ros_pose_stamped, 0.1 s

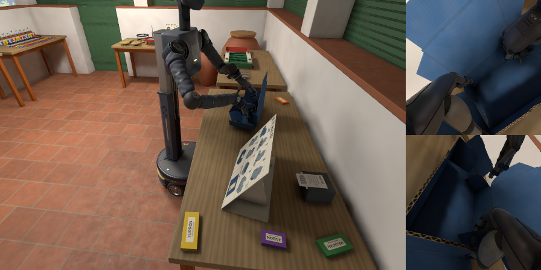R 538 -82 37, 42 -1 -91, 30 95 12, 0, tips 17 38 106, 19 53 108, 7 46 61, -10 43 56, -22 42 51. L 461 97 104, 10 -1 -100, -99 12 -10, 96, tips 16 18 120, 21 -108 123, 4 -112 122, -12 -112 119, -28 -110 99. Base. Camera 666 -1380 780, -28 77 -57, 94 34 0
right_pose: {position: {x: 0.5381, y: -0.0824, z: 0.0371}, orientation: {x: 0.163, y: 0.963, z: 0.029, w: 0.213}}
right_gripper: {position: 0.0000}
right_thumb: {thumb_x: 0.0174, thumb_y: 0.0382, thumb_z: 0.1059}
right_index: {index_x: 0.0188, index_y: 0.0535, index_z: 0.1082}
right_middle: {middle_x: 0.0068, middle_y: 0.0457, middle_z: 0.0608}
right_ring: {ring_x: -0.0099, ring_y: 0.0427, ring_z: 0.0557}
right_little: {little_x: -0.0218, little_y: 0.0417, little_z: 0.0509}
left_pose: {position: {x: 0.4615, y: 0.0969, z: 0.1043}, orientation: {x: -0.663, y: 0.747, z: -0.037, w: 0.033}}
left_gripper: {position: 0.0960}
left_thumb: {thumb_x: 0.0163, thumb_y: 0.0178, thumb_z: 0.1202}
left_index: {index_x: 0.0212, index_y: -0.1083, index_z: 0.1232}
left_middle: {middle_x: 0.0042, middle_y: -0.1121, middle_z: 0.1221}
left_ring: {ring_x: -0.0121, ring_y: -0.1123, ring_z: 0.1188}
left_little: {little_x: -0.0278, little_y: -0.1096, little_z: 0.0986}
base: {forward: 0.0000, left: 0.0000, turn_left: 0.000}

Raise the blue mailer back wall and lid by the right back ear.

right_pose: {position: {x: 0.5389, y: -0.0835, z: 0.0301}, orientation: {x: 0.163, y: 0.964, z: 0.028, w: 0.208}}
right_thumb: {thumb_x: 0.0194, thumb_y: 0.0496, thumb_z: 0.1001}
right_index: {index_x: 0.0218, index_y: 0.0416, index_z: 0.0993}
right_middle: {middle_x: 0.0068, middle_y: 0.0447, middle_z: 0.0633}
right_ring: {ring_x: -0.0100, ring_y: 0.0428, ring_z: 0.0553}
right_little: {little_x: -0.0212, little_y: 0.0410, little_z: 0.0512}
left_pose: {position: {x: 0.4554, y: 0.1143, z: 0.1012}, orientation: {x: -0.704, y: 0.708, z: -0.042, w: 0.045}}
left_gripper: {position: 0.0955}
left_thumb: {thumb_x: 0.0149, thumb_y: 0.0178, thumb_z: 0.1202}
left_index: {index_x: 0.0215, index_y: -0.1125, index_z: 0.1208}
left_middle: {middle_x: 0.0042, middle_y: -0.1116, middle_z: 0.1223}
left_ring: {ring_x: -0.0121, ring_y: -0.1124, ring_z: 0.1187}
left_little: {little_x: -0.0277, little_y: -0.1099, little_z: 0.0986}
base: {forward: 0.0000, left: 0.0000, turn_left: 0.001}
